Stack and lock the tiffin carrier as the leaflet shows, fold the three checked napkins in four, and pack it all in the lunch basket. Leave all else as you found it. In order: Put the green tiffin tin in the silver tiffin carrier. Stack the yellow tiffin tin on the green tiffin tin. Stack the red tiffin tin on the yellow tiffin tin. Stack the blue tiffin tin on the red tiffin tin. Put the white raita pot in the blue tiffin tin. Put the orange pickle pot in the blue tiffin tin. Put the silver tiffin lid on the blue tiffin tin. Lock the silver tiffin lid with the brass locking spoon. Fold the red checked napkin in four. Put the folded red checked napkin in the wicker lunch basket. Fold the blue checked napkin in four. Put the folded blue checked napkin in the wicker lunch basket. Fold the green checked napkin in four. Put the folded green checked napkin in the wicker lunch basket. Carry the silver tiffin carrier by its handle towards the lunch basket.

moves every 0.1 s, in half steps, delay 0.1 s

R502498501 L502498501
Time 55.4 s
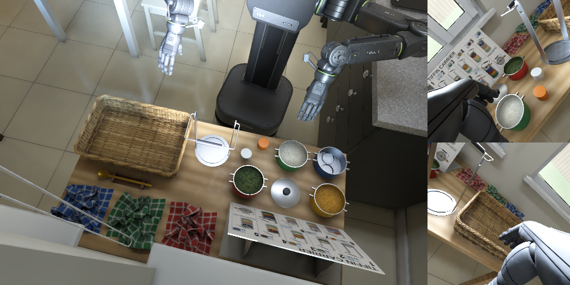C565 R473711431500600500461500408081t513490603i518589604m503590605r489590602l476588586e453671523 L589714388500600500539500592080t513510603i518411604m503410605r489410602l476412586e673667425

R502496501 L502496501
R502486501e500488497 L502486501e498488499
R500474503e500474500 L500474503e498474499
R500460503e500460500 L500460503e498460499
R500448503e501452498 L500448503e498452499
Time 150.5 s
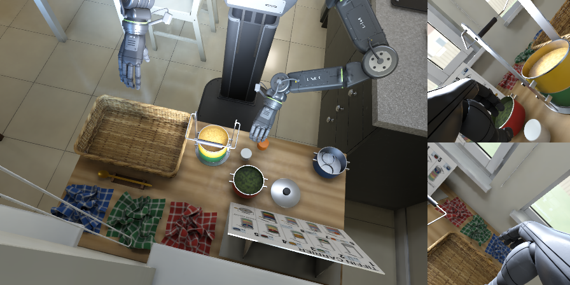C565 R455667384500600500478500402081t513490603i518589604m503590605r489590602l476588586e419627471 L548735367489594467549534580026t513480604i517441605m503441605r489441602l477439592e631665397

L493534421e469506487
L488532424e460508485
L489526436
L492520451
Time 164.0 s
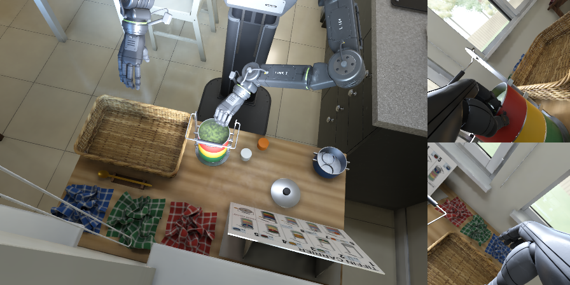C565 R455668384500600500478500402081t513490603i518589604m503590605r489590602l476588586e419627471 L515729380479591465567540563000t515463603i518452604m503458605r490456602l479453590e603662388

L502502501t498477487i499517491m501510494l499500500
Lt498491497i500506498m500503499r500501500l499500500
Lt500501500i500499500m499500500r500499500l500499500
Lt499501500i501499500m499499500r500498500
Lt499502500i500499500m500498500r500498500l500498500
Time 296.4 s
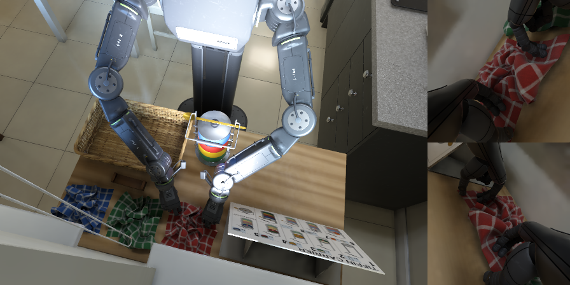C565 R475763311500600500533500406030t513518604i520561606m506561605r492534556l482533550e428674379 L508763300512599493547500588024t513479605i520443605m505442605r492467556l482467550e568677354

Rt500503500i500498500m500498500r500500499 Lt500497500i500501500m500501500
Rt501508499i500495499m500496499r500500498l501500498 L500502503t500491498i500504499m500504499r500499499l501500499
Rt500503500i500498500m500498500r500500499l501500500 Lt501483495i499508498m500508497r500500497l501500498
Rt500499500 Lt501482494i499509498m500509497
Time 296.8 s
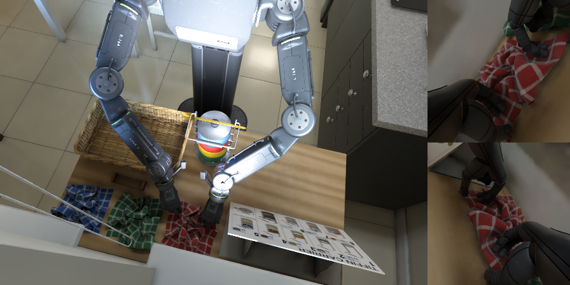C565 R475764311500600499533499406023t513523604i520558605m506558605r492534555l482533550e428674379 L508764300512599493547500588016t513474604i520445605m505444605r492466555l482467550e568677354

Rt500501500i500499500r500500501 Lt502481492i499510497m500509496l500500498
Rt500509498i500495499m500496499r500500499l500500499 Lt501489495m500506498r500500498l500500498
Rt501517495i499492498m499493498r500500497l500500498 Lt501494498i500505499m500504499r500500498
Rm499493498 Lt500497499i500503499m500502500r500500498l501500498
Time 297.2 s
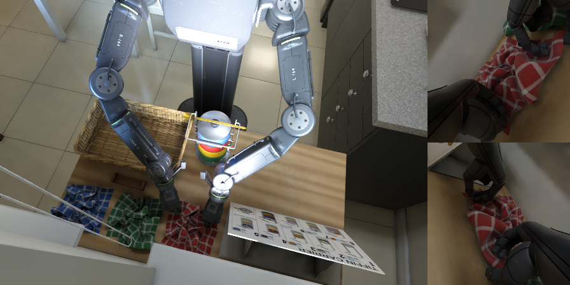C565 R475764311500600499533499406016t513527603i520555605m506556604r492534555l482533550e428674379 L508764300512599493547500588000t514463600i519451604m505450603r492467552l482467547e568677354

Rt501513495i499493498m500493498l501500498 Lt500494498i499505499m499504499r500500498
Rt500507498r500500498l501500498 Lt500495499r500500498l500500498
Rt501513495i499492498m500491497r500500498 Lt501488495i499508497m499507497r500499498l500500498
Rt501511496r500500498l500500498 Lt502485493i499510497m500508497
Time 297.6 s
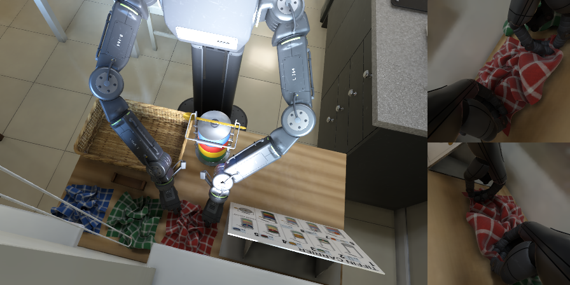C565 R475764311500600500533500406000t514538600i519550604m505550603r492534552l483533547e428675379 L508764300512599493547500588000t514463601i519451604m505451603r492467550l482467545e568677354

Rt501514493i499490496m499491496r500500498l500500498 Lt502482491i499512496m500510496r500499499l500499499
Rt501514493i499489496r500500498 Lr500499499
Rt502516492i499488496m499489495r500501498l500500498 Lt502480490i498512495m499510495l500499499
Lt502479489i497513495m499510495r499499499l500499499
Rt502517491i498487495m500489495l500501499
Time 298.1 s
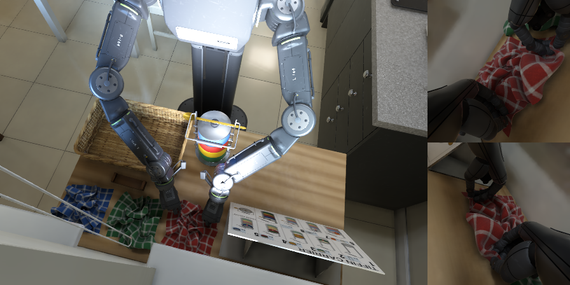C565 R475764311500600500533500406000t515539601i520550604m504549603r492534549l482533544e428674379 L508764300512599493547500589000t514464602i520453604m504454603r492465548l482466543e568677354

Rm501491496r499501499 Lt503478489
Rt501517491 Lm501509496r500499499
Ri498487495m500492496l500501499
Rm499491496r500501499 Li497514494
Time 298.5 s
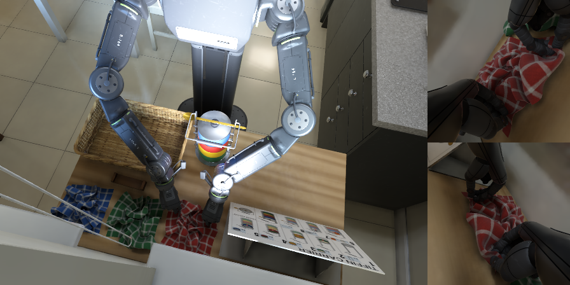C565 R475764311500600500533500406000t515540601i520549605m505546603r491535548l482534543e428674379 L508764300512599493547500588000t514463603i520453605m506455603r491464547l482465543e568677354

Rt501517491i498486495 Lt502477488m499510495
hold
Rt501518491m500491496 Li499515494
Ri496486494
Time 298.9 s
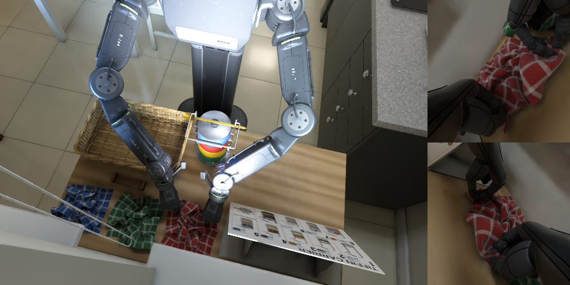C565 R475764311500600500533500406000t516539601i521549605m505545603r492536547l482535543e428674379 L508764300512599493547500588000t514459601i518454604m506459602r492464547l482465543e568677354

Rt500519490m499491495 Li498514494
Rt500519490i496485494 Lm499506497
Ri496485494 Lt501482490i495511495
Lt501482490
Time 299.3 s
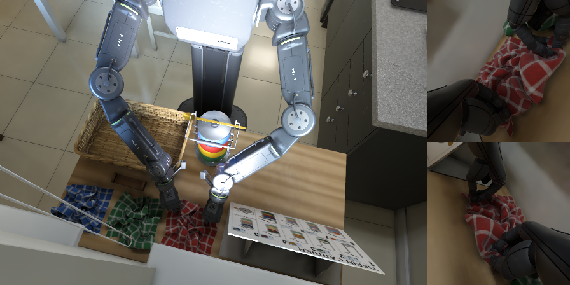C565 R475764311500600500533500406000t516540601i522549605m504543602r492536547l482535543e428674379 L508764300512599493547500589000t515457601i523458604m506460601r492464547l482465543e568677354

Li494510496m498506497
hold
Li495512495
Ri497484493 Li497513494m500506497
Rm501492496
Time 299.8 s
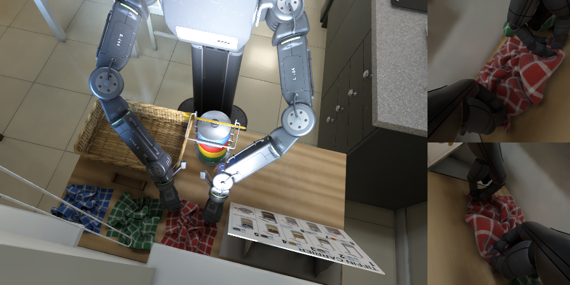C565 R475764311500600500533499406000t515540601i520549605m503543602r492536547l482535543e428674379 L508764300512599493547500588000t513457601i519456605m504461601r492464547l482465543e568677354

hold
Lt502489493i496507497
Rt501519489
hold
hold
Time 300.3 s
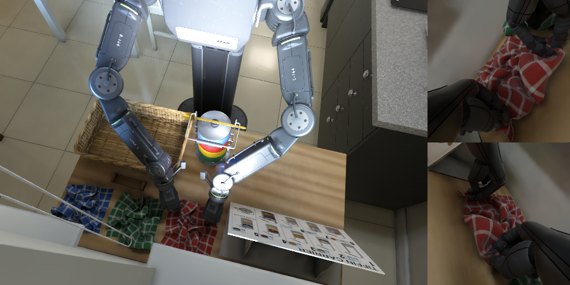C565 R475764311500600499533499406000t516540601i522549605m505543603r492536547l482535543e428674379 L508764300512599493547500588000t514449597i521462603m504464600r492464547l482465543e568677354

hold
R500496503 L500492503
R500490503 L500488503
R500490503 L500488503
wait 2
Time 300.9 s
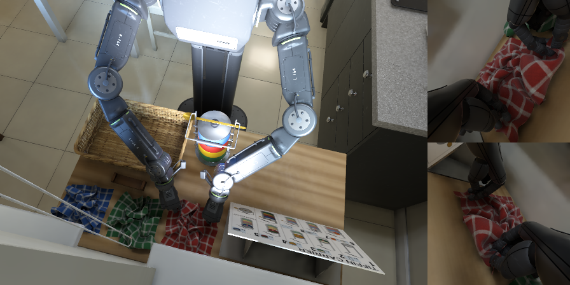C565 R475763311500600500533500406000t516540601i522549605m505543603r492536547l482535543e428674379 L508763300512599493547500588000t514449597i521462603m504464600r492464547l482465543e569677354

hold
Rt500517491i496486494m499493496 L500492503t502492495
Rt499513494i496488496m499495498 L500486503t501499500i497502499m500500501r500500501l500500501
Rt499510495i496489496m500496498 L500482503t499513506i500494501m500491504r500501503l500501503
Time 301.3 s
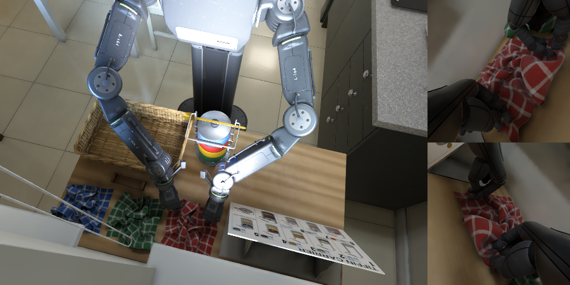C565 R475762311500600500533500406000t516540601i522549605m504543603r492536547l482535543e428674379 L508762301512599493547500588000t514449597i521462603m504464600r492464547l482465543e569676354

Rt499508497i497490497m500497499 L502482504499500502500t498519508i501492501m500489505r500502507l501502506
Rt499507497 L502484504499500504500t498524507i502487501m500483505r500501504l500501504
Rt499506498i498491497m500498499 L502488504498500506500t498519507i501493502m500489505
L502490504496500507500t497524506i501489502m501485505r500500502l500500501
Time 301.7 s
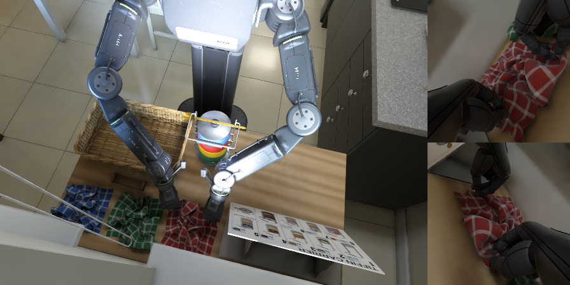C565 R475762311500600500533500406000t515540602i521549606m504543603r492536547l482535543e428674379 L508759301510599493546502589000t513453599i520456603m504457602r492466552l482466548e572675353

Rt499505498m501499499 L500492506496500507500t498519505i502493502m500492503
L502492504496500507500t497525505i502487502m500487503l500500501
Ri498492497 L502492504498500506500t499510502i500497501m501497501r500500502l500500501
Rt498504498 L502494504498500506500t500508500i499494500m501494500
